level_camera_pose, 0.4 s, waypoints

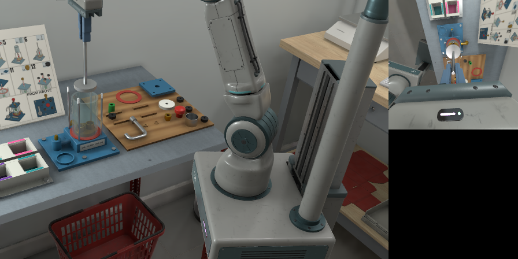R -235 541 1228, 0 100 0, -58 0 82, 10. Base. Camera 1750, 6 55 83, 99 -12 0
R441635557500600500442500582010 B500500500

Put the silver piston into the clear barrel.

R441640557500600500442500582007
